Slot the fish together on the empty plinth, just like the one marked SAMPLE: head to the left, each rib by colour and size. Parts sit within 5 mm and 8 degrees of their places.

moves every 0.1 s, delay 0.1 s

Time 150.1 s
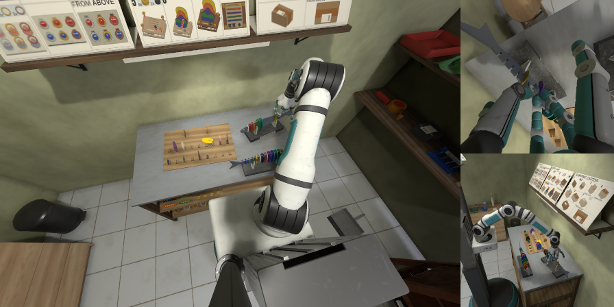C559 R584679434493600504410496456001t500493646i589471645m506507648r494507648l410471645e562571346 E486559

R532503531
R520505528
R508507522
R501507513
R499506504
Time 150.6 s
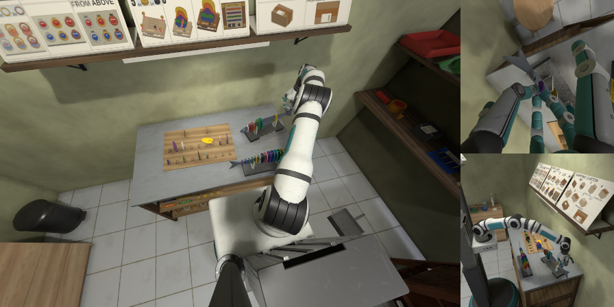C559 R595682448493600504410495456001t500493646i589471645m506507648r494507648l410471645e567592353 E486559

R500504499
R500503498
hold
hold
hold
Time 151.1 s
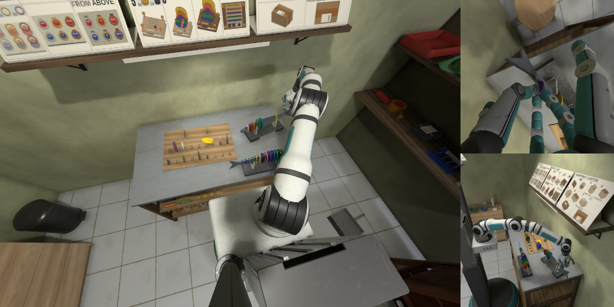C559 R596684449493600505410496456001t500493646i589471645m506507648r494507648l410471645e567593354 E486559

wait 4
R498498498
hold
hold
R499499498
hold
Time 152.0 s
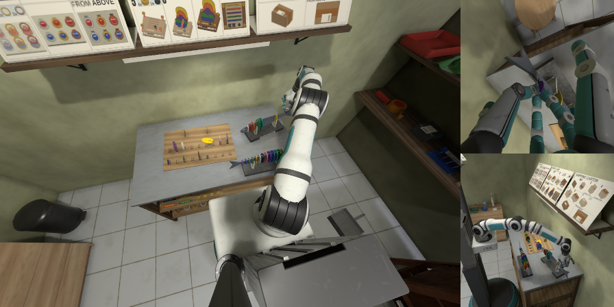C559 R595684449493600505410496456001t500493646i589471645m506507648r494507648l410471645e567592354 E486559

hold
Rr505493495
hold
hold
R499502499501500500500
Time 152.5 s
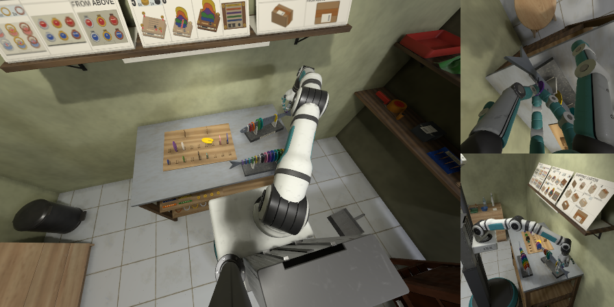C559 R595684449493600505410496456001t500492646i589471645m506507648r494507648l410471645e566592354 E486559

R499505499
R499507499501500500500
R499507499
R499506499
R500504499
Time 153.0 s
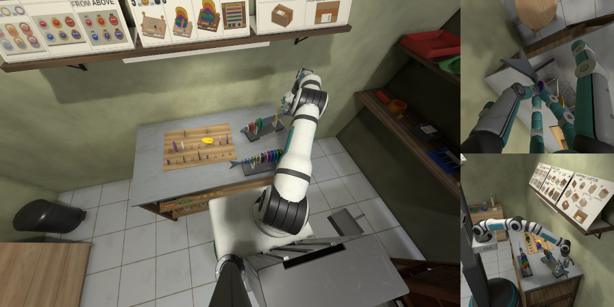C559 R595688449493600506410496456001t500493646i589471645m506507647r494507648l410471645e567593354 E486559

R500504499
R500504498
R499502498m493494495
hold
R499500499
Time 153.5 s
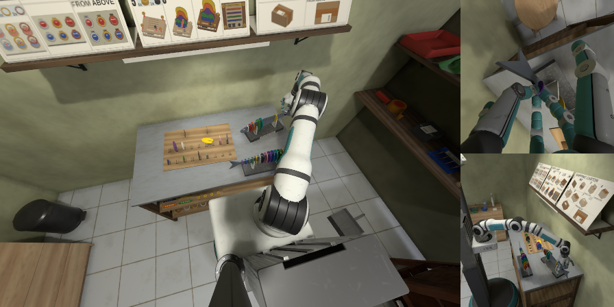C559 R595690449493600506410497456001t500492646i589471645m506507647r493507648l410471645e567594354 E486559

Rm495494496
hold
hold
Rt500502499m497497498r502497498
Rt500501500m499500500r500500501
Rt500499500m500501500r500501500
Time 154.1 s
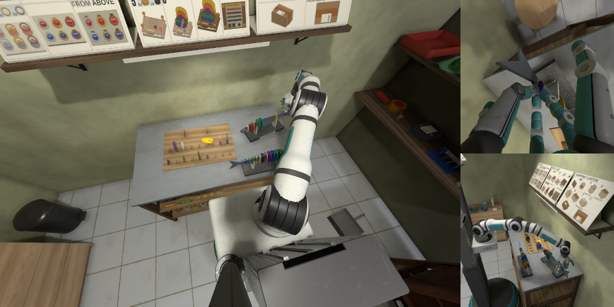C559 R595690449493600506410497456002t500492646i589471645m506507647r493507648l410471645e567594354 E486559

Rm501501500
Rt500499499r500501499
Rt500499499m501502500
Rt500495499i502500499m504506500r498504499l498500499
Rt500494500i512496493l489496494
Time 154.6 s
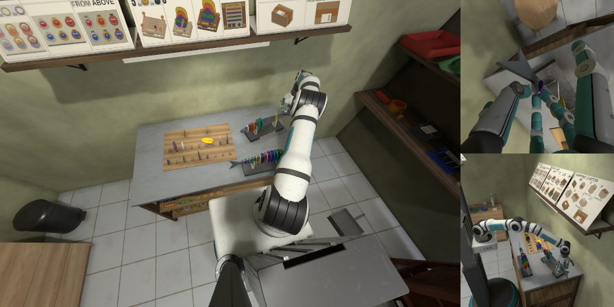C559 R595690449493600506410497456005t500490646i589471645m506508647r492509648l410471645e567594354 E486559

Rt500496501i513496492m504506500r499503499l484495491
Rt500499501i513496492m503505501
R500496499i512496491r501500500l488496491
R500493499i510497492m501503501l493498494
R499488499i508497493m499499500l494498494
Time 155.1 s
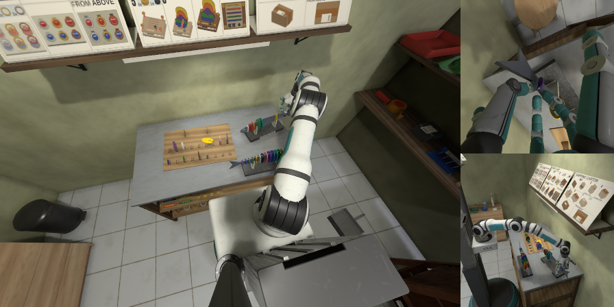C559 R595690449493600506410496456015t500485646i606466635m510514646r491512647l393465634e567594354 E486559

R499483498i505498496m498498500l496499496
R494480496m498497500
R485480492
R473483488
R461487483
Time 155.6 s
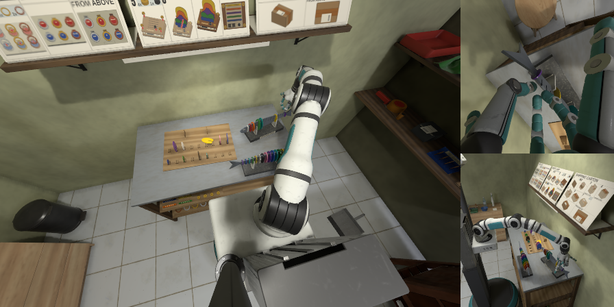C559 R590681447493600507410497456013t500485646i612463629m509512647r492511647l388464629e563582351 E486559

R454492479
R452495478500501500500
R452497478499502500500
R451498478499502500500
R451499478499502500500
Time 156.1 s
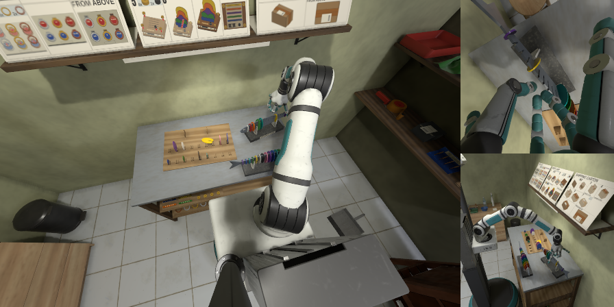C559 R565678436494600506409497458012t500485646i612463630m508512647r492511647l388464629e551564344 E486559

R452499478499502500500
R453499479499502500500
R453498479499503500500
R452498478499503500500
R452499478499502500500i501500499
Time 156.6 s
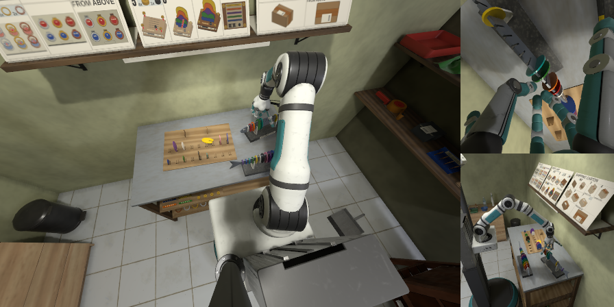C559 R539678424495600505407497463012t500485646i612463630m508512647r492511647l388464629e538555337 E486559

R452500479499502500500
R453499479499502500500
R453499478499502500500
R453499478499502500500
R453499479499502500500
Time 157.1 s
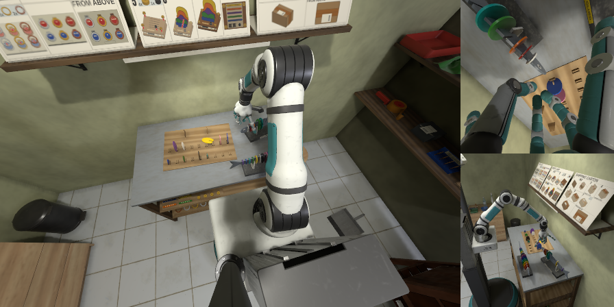C559 R512678413496600504406498467012t500485646i613463629m508512647r492511647l388464629e527550332 E486559

R453499479499502500500
R453499479499502500500
R453499478499502500500
R453499478499502500500
R453499479500502500500
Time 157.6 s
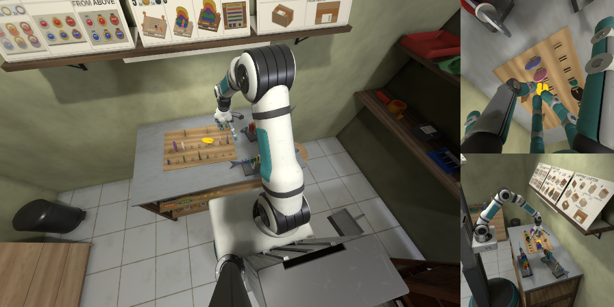C559 R485678401498600503404499470012t500485646i613463629m508512647r492511647l388464629e515549327 E486559

R453499479500502500500
R454499479499502500500
R454499479499502500500
R453499479499502500500
R453499478499502501500
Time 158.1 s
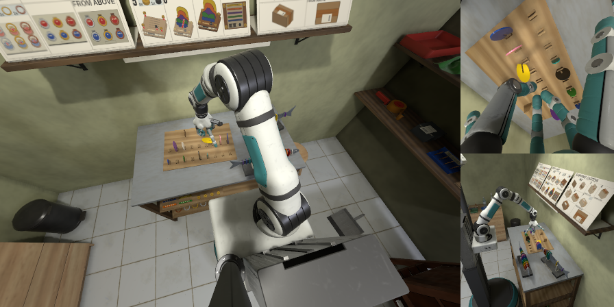C559 R459678390499600502403500474012t500485646i613463629m508512647r492511647l388464629e503551323 E486559

R453499478499502501500
R454499479499502500500
R454499479499503500500
R454500479
R453502479500502500500
